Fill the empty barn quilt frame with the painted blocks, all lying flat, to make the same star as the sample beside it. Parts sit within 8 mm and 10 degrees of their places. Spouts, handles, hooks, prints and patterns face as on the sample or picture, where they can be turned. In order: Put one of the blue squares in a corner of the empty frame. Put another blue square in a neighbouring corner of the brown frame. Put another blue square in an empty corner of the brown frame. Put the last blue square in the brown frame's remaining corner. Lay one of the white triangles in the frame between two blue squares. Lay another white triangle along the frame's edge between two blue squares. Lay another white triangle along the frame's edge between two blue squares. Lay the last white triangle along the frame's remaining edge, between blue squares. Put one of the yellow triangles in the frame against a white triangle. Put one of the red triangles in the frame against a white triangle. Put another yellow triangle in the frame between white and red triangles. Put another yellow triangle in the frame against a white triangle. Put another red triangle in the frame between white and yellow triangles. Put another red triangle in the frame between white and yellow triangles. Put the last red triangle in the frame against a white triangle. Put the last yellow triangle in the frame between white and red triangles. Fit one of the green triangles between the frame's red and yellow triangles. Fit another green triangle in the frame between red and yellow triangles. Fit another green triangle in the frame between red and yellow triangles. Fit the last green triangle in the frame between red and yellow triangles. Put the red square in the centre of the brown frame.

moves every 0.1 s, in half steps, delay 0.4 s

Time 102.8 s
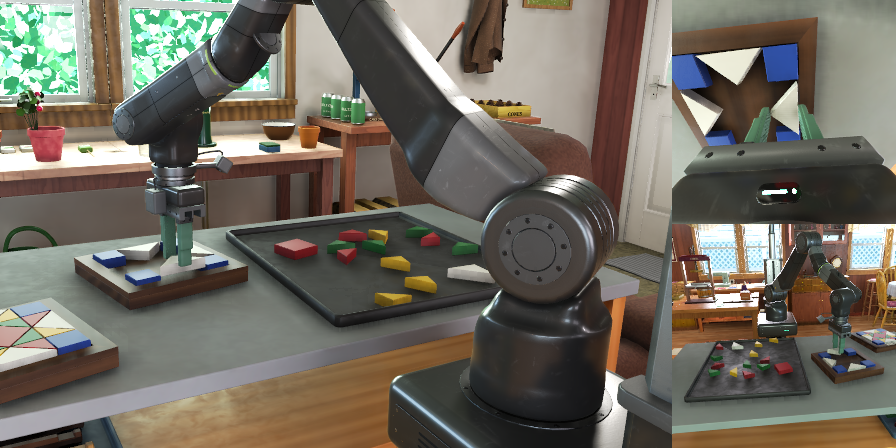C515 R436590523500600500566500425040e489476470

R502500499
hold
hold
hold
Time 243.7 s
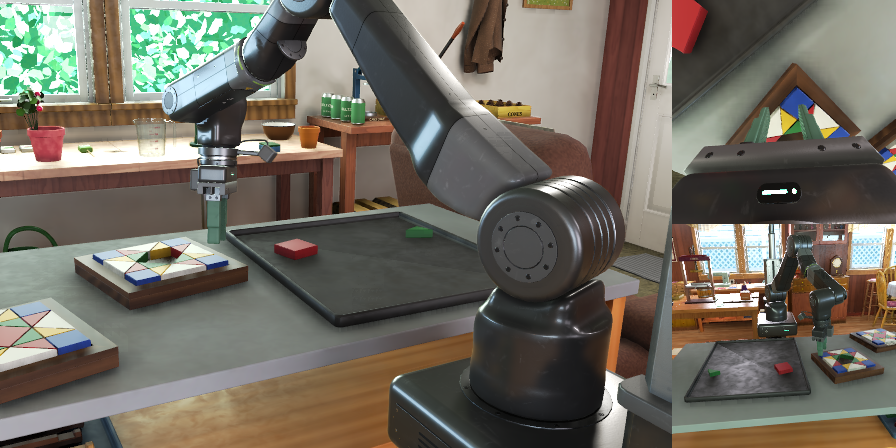C515 R452585541499599484497484401041e496480484

R591498558504496500500
R589500559504496498500
R589500557504496498500
R590500556506496499500
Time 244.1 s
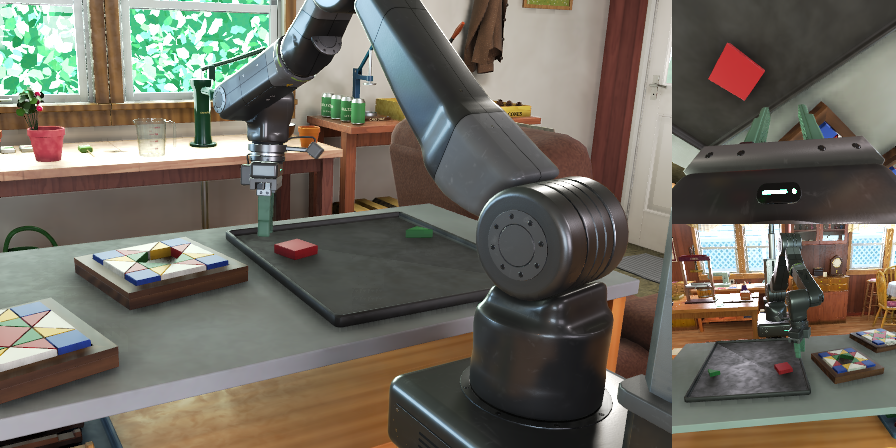C515 R472585554498599486499486401041e506478490

R591498558
R589498557504498500500
R589498557504496500500
R589498557506496499500
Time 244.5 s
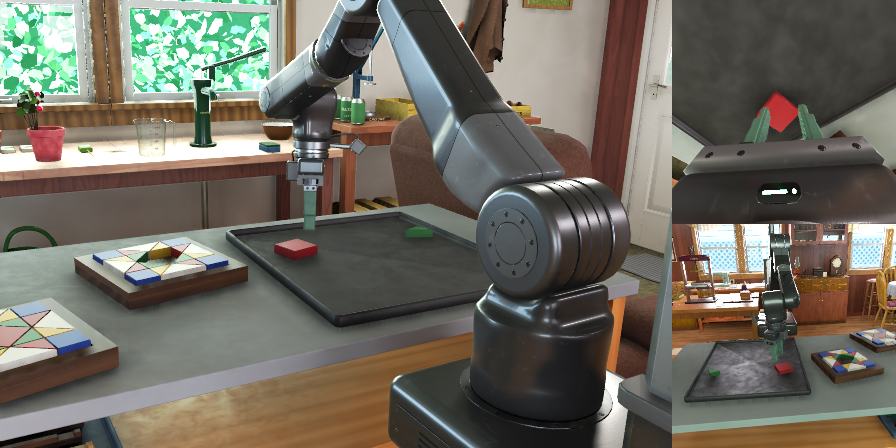C515 R491586567499599489502489401041e515478498

R590500556505496498500
R589498557504496498500
R589498557504498500500
R589502557506498499500
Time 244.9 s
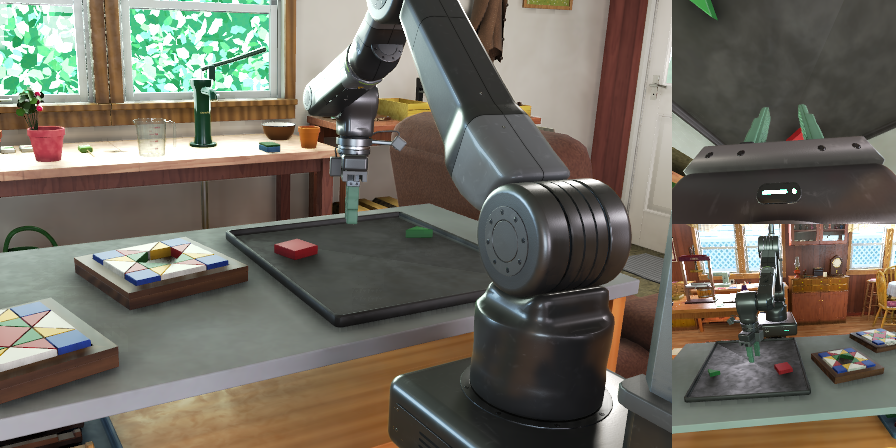C515 R511585581499600492505493400041e525480504

R582506551506496499500
R567510543504496500500
R546514530504496498500
R527516517504498498500
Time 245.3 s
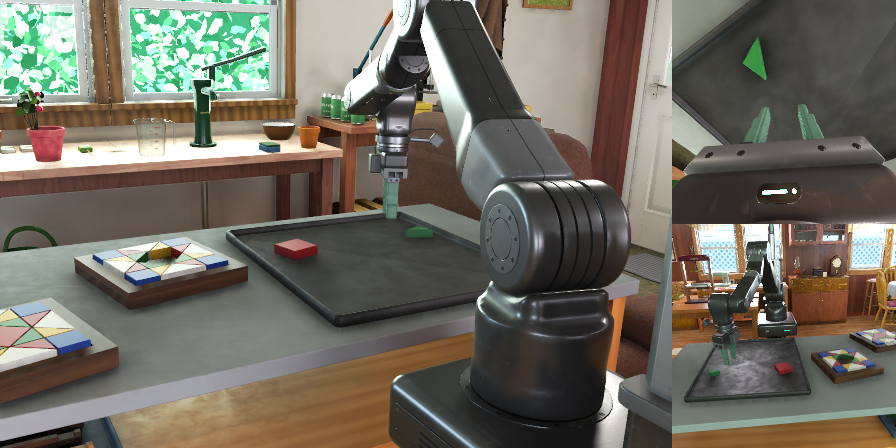C515 R531586594499600496507496400041e535486512

R511514506
R503506501503498501500
hold
R498498496502500499500
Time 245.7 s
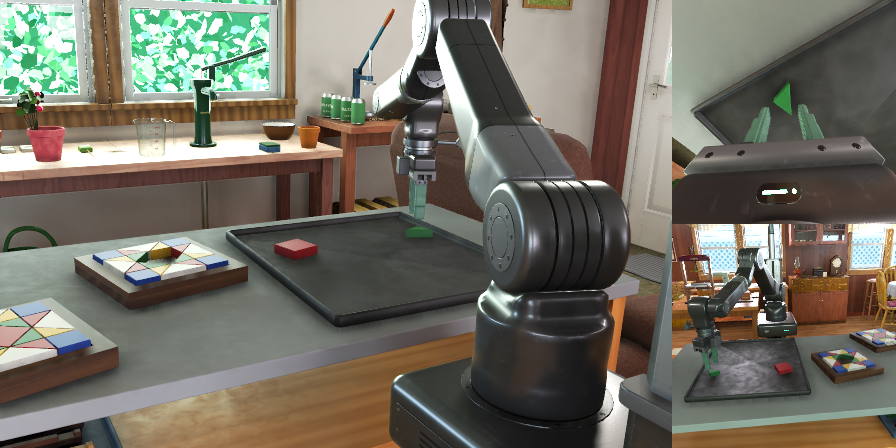C515 R544589603500600498510498401041e542492518

hold
hold
hold
hold
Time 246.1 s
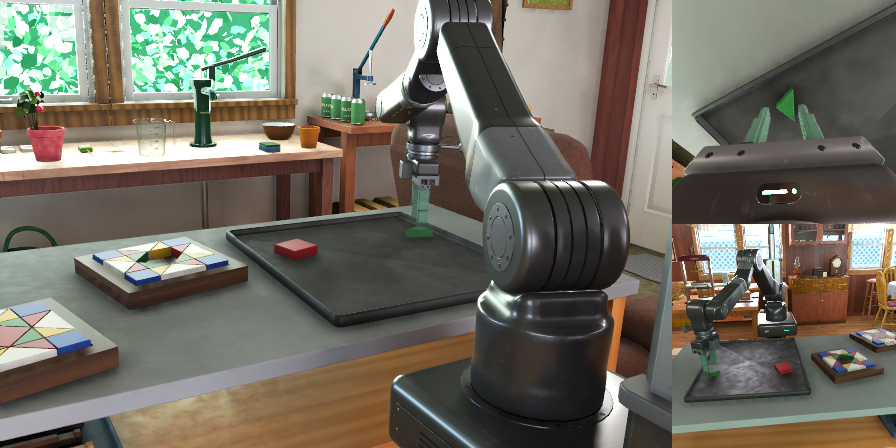C515 R545590603499600500511500401041e543494519

hold
R496498495
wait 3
R499510498
R499522498
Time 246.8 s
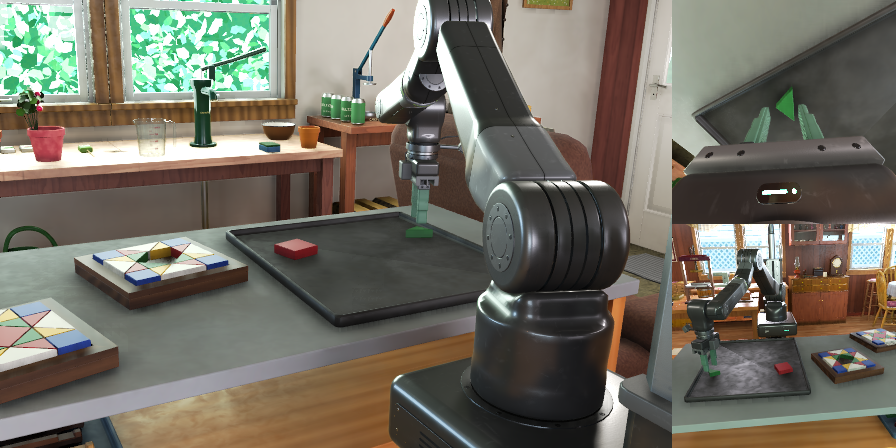C515 R545590603500600500511500401041e543493518

R498526496
R500518496
R501508497
hold
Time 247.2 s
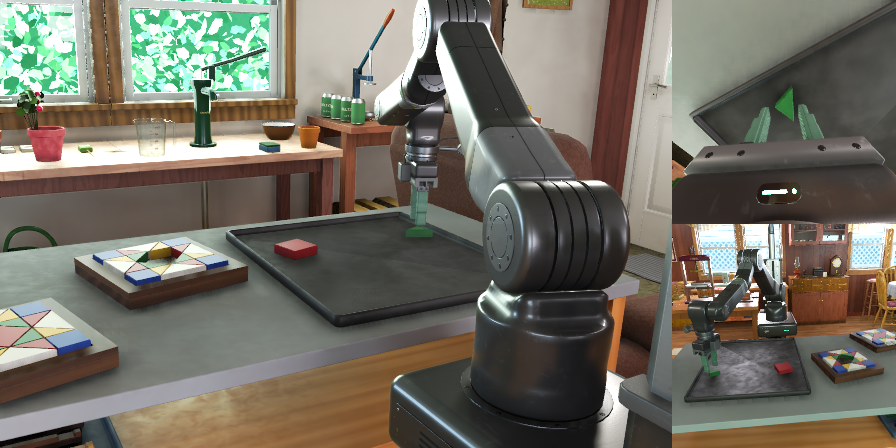C515 R545592603500600500511500401041e542494519

R499498498
R498498496500500500483
hold
hold
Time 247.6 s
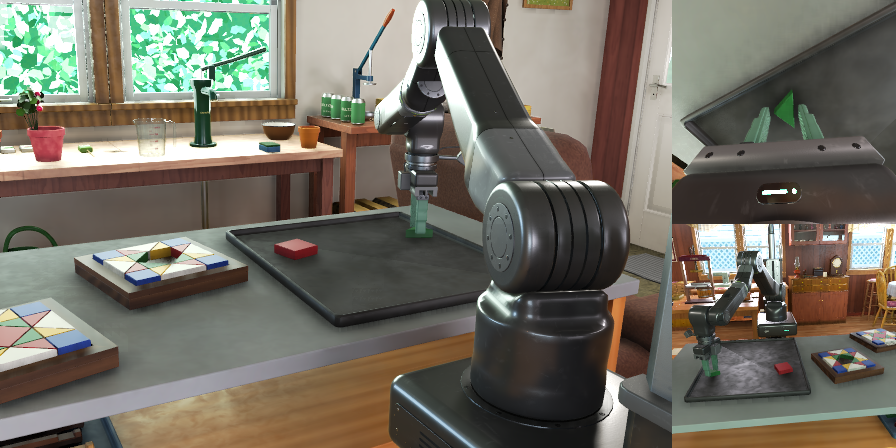C515 R545596603500600500511500401041e542496520

hold
hold
hold
R499486498500500500495
R499472498
